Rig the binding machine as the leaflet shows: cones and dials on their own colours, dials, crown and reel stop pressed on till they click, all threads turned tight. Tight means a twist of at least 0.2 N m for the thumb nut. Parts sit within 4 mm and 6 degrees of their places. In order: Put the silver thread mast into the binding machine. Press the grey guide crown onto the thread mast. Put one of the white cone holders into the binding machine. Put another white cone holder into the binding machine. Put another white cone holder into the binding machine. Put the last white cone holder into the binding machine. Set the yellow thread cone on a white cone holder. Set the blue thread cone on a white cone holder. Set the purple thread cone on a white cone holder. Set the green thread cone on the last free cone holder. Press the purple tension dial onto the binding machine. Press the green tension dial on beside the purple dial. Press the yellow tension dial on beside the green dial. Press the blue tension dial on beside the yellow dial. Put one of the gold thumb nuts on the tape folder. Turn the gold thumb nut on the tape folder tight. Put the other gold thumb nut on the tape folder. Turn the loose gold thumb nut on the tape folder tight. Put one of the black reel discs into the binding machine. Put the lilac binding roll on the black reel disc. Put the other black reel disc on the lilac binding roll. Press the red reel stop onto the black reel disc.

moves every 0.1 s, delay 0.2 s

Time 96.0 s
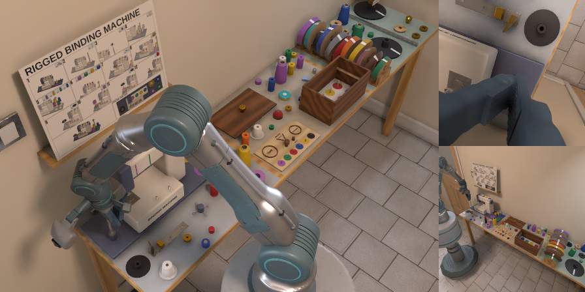C547 R429792447510598517437519425000e483658415

R497499506502500499500
R493500515505499499500
R484504528509498497500
R477508540513497496500
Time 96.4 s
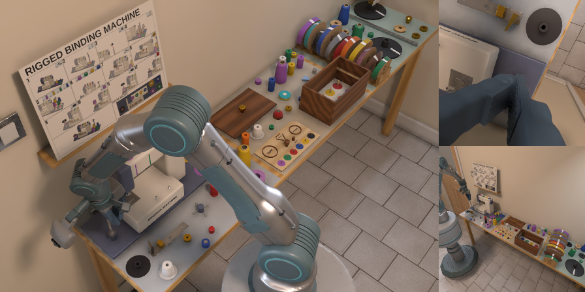C547 R427793450511597520438522425000e481660415

R469515549516497495500
R466523552518496495500
R466532551519496495500
R468537548519496495500
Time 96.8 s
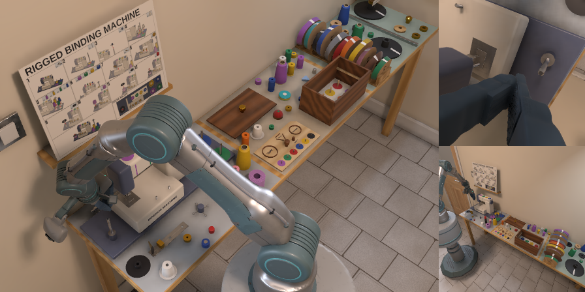C547 R415799468517590539444541429000e468673420

R476538543516497496500
R485536537513498496500
R495528527509499498500
R499519516505499499500
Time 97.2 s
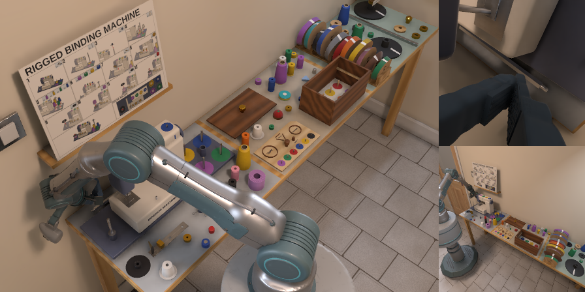C547 R405813484521580557449558437000e457691424

R501507507
R502501502501500500500
R502499500
hold
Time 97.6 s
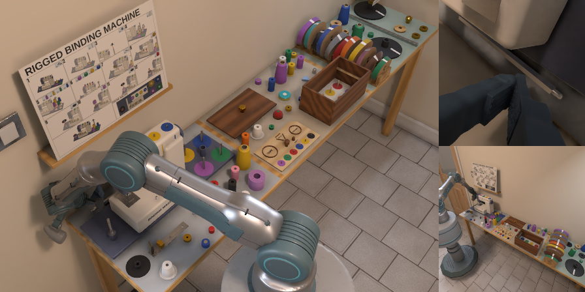C547 R404820491522576562451563440000e452703427

R501499500
hold
R502501502
R503506506
R505512511
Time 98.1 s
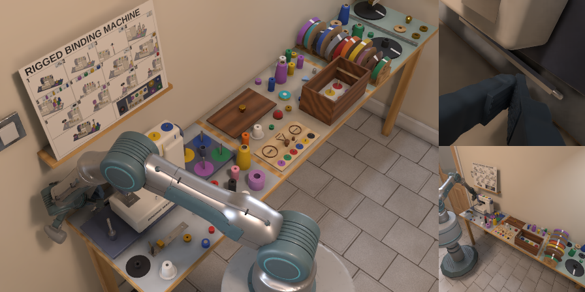C547 R404820491523575562451564441000e452703427

R506517515
R505517513
R504516508
R500509501
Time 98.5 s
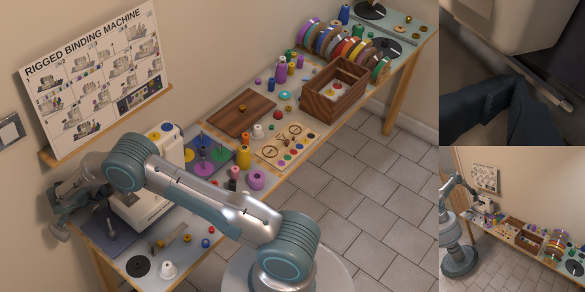C547 R406826496523575562451564441000e452707430

R497504495
R492505489
R487505484
R484505480
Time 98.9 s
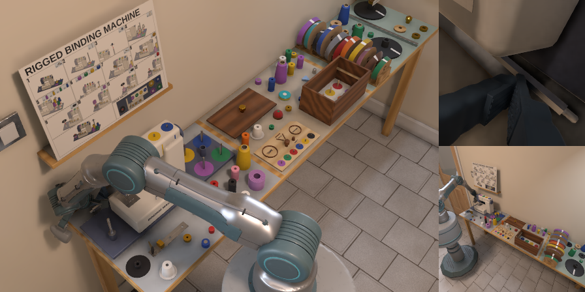C547 R404828495523575562451564441000e451711430

R483505478
R482505477
R481505476
R481504477
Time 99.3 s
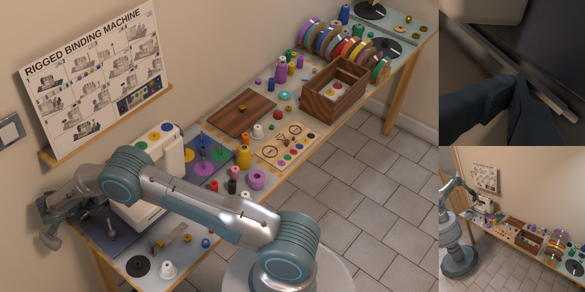C547 R398828488523575562451564441000e448714427

R482505477
R482505477
R482505477
R485505481
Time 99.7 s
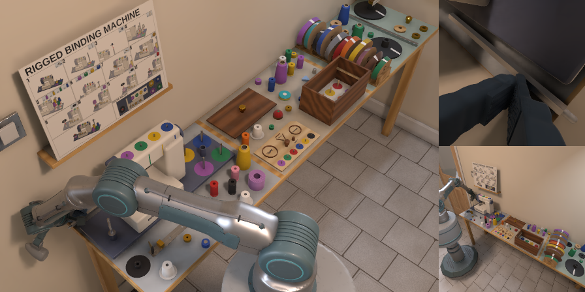C547 R389828480523575562451564441000e446719421

R490505486
R495499491
R499490496
R501486498
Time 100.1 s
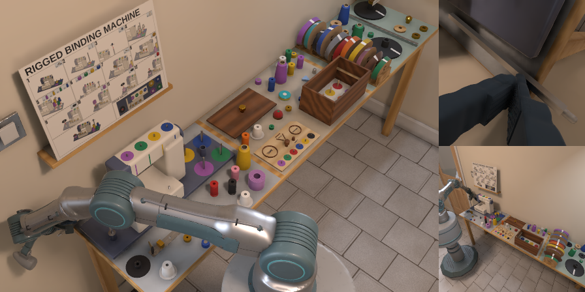C547 R383828473523575562451564441000e444724416

R502487499
R502495499
hold
hold
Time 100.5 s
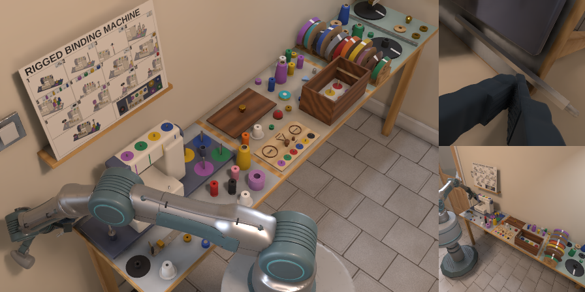C547 R383825472523575562451564440000e444720416

R502496496503498499500
R503494492507496498500
R504492483513492495500
R505491477519488493526
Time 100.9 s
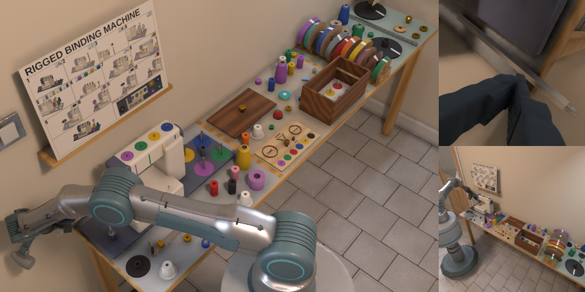C547 R383824471522572566454567442000e444720414

R504496471524484490500
R502503470527481489500
R498513472529480488500
R495518476530481488500
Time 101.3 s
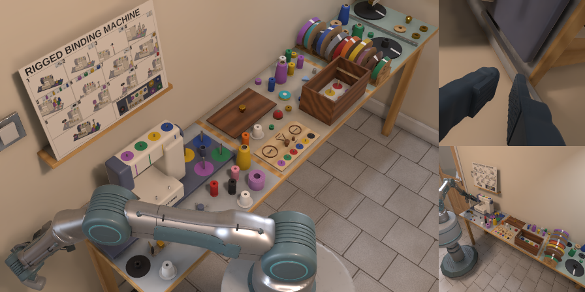C547 R384823462515550585471585455026e442721404

R491521481527483489500
R490519487523485490500
R492514492516489493500
R495509495510493496500
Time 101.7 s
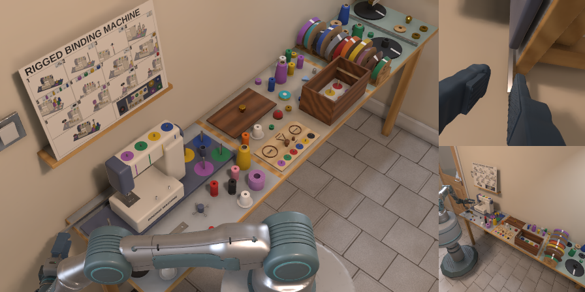C547 R380831452494509599496599491026e441749390

R498503498505496498500
hold
hold
hold
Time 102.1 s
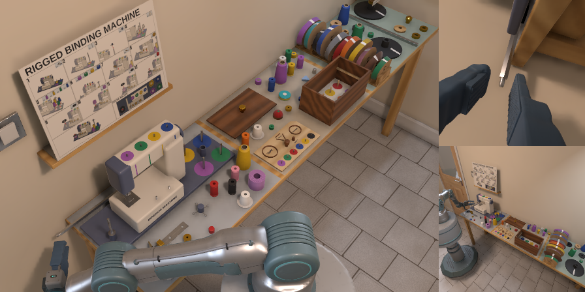C547 R378834451488500599501600500026e442756389

R501498505
R500498511
R499498519
R498499525
R498499528
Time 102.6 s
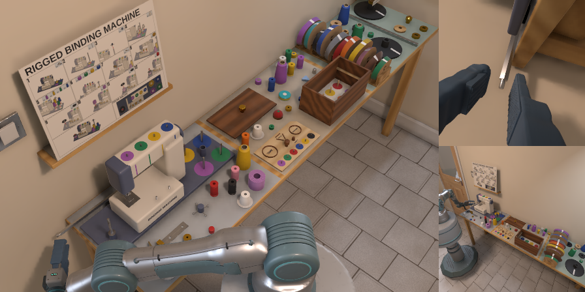C547 R378834453488500599501600500026e442756391

R498499526
R499498520
R500498514
R500497507
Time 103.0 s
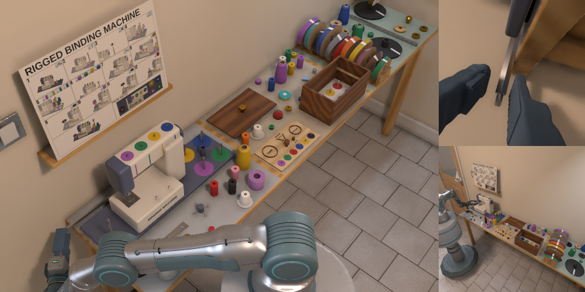C547 R377834465488500599501600500026e442758399

R500496502
hold
R501497499
hold
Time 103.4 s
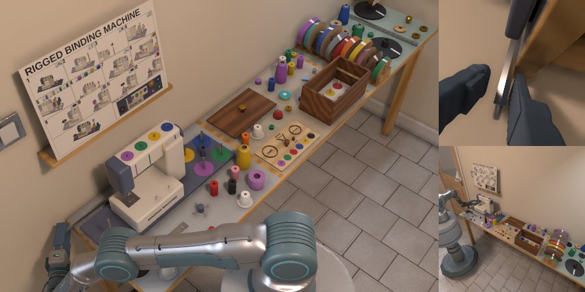C547 R376834468488500599501600500026e442758400

R502498500501500500474
R502498500
hold
hold
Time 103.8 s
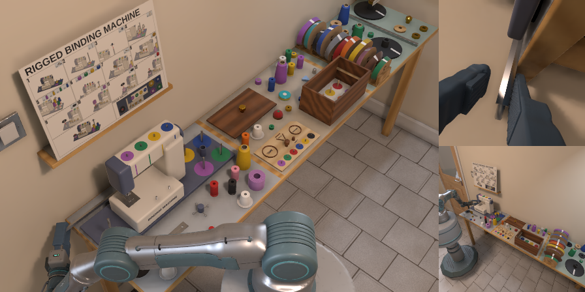C547 R377834468488499599501600501014e442758400

hold
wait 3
R501493499
R502484498498500501500
R503469493496498504500
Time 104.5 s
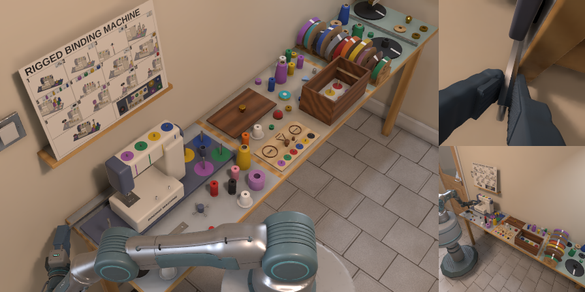C547 R377833468488499599501600501011e442758400

R504458487493496508500
R506449478489493512500
R508445472485491516500
R510443468483489519500
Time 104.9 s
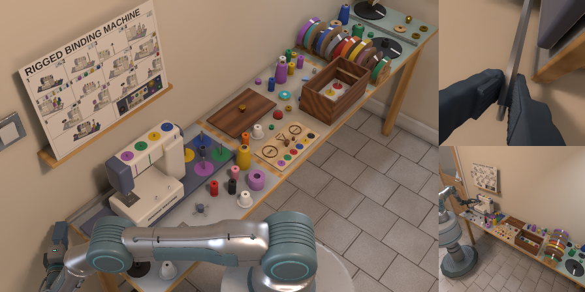C547 R377823465484504599496600495011e440741399

R511444466482490520500
R513444465481491519500
R515445464480493518500
R518445465481497515500
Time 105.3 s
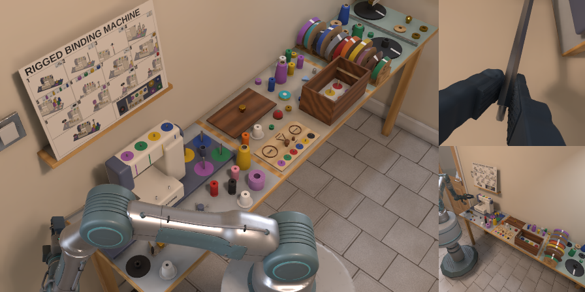C547 R380801453466520592474592470011e447704393

R520446465481500513500
R522447466481502511500
R524447466481503510500
R525447467482504508500
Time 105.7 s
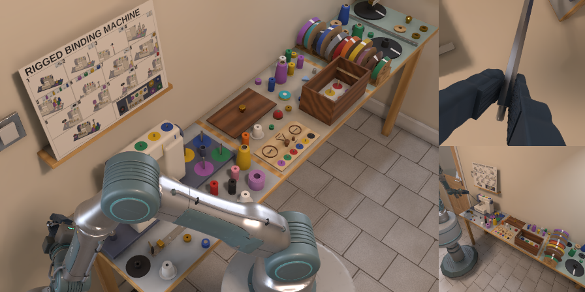C547 R388777436454538580456569442011e470668388

R525448467482504507500
R524454470484504505500
R521460475487504504500
R515471482491503502500
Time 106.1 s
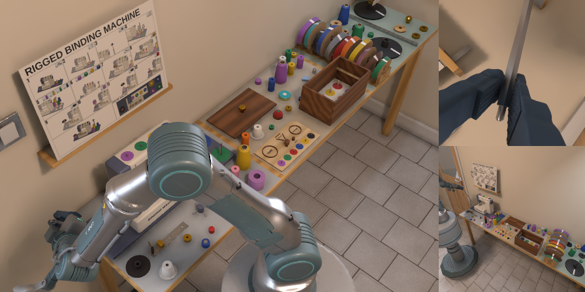C547 R398757423452552571446546430011e494650387

R509481488494502501500
R505491495
R502496498
hold
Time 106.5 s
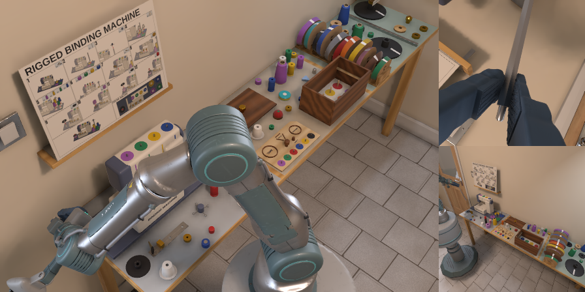C547 R403747416453559566442536427011e504645387

hold
hold
B501497500
B503490500
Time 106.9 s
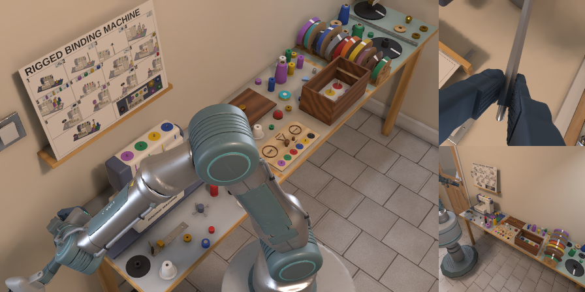C547 R403747416453559566442536427011e504645387

B505482500
B508475500
B510468500
B512461500
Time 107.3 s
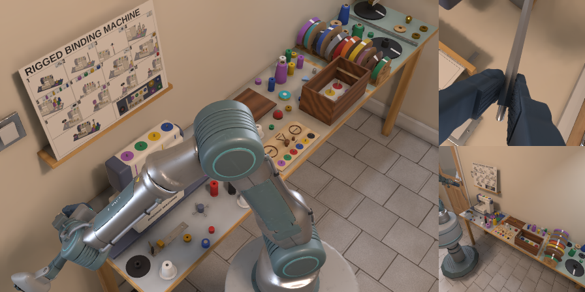C547 R407747420454559566442536427011e506645390

B513455500
R502498500 B515449501
B517444501
B519440500
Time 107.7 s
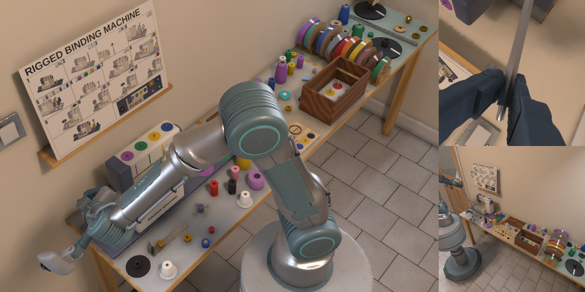C547 R418747433454559566442536427011e517645402

B520436500
B521432500
B521429500
B522428500
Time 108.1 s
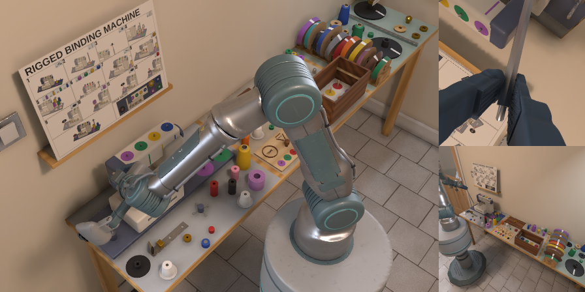C547 R438747455453559566442536427011e538645427

B522427501
B522427501
B522428500
B522429500
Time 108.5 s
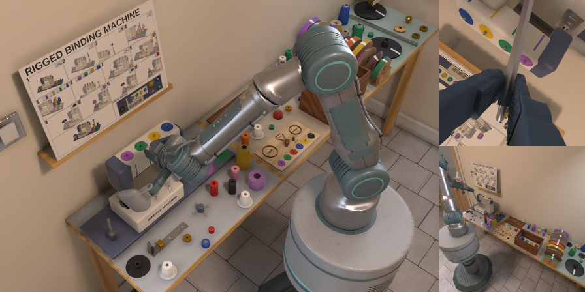C547 R456747476453559566442536427011e554645444

B521431500
B520434500
B519439500
B517443501
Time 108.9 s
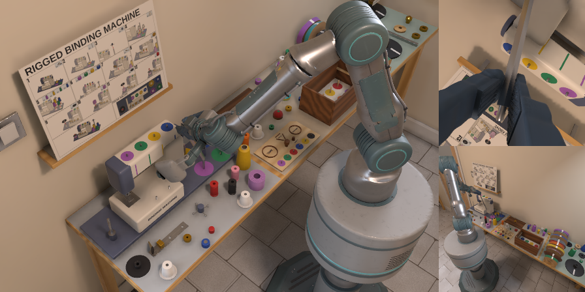C547 R476747499453559566442536427011e574645467

B516448501
B514453500
B513459500
B510465500
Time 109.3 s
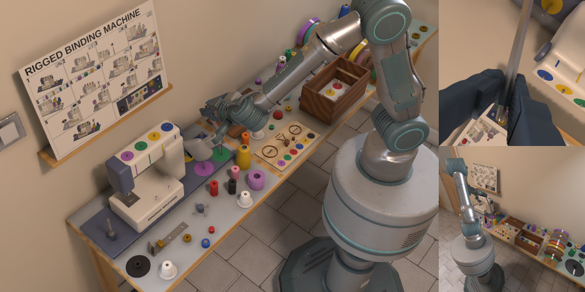C547 R492746516453559566442536427011e590645486

B508472500
B506480500
B504488500
hold
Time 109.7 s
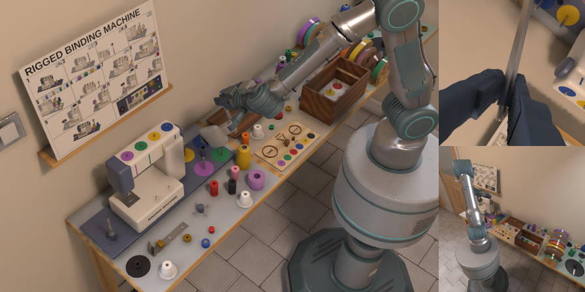C547 R501746527453559566442536426011e600645498

hold
hold
R497502503498500502500 B500500500
R492506508494501505500
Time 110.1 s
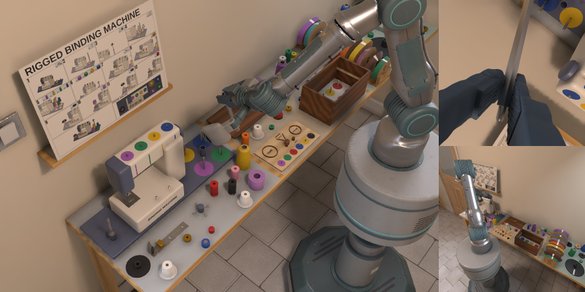C547 R502747529453559566442536427011e603645500

R481514516490502508500
R471520522487503511500
R465525526486503511500
R466525526487503510500
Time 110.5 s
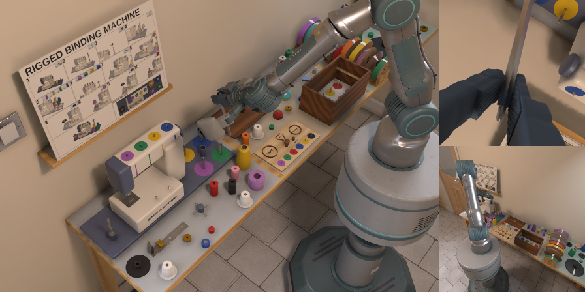C547 R496751533450562561438523425011e600646502

R475519520491502507500
R484511512495501505500
R494503505
R499500501
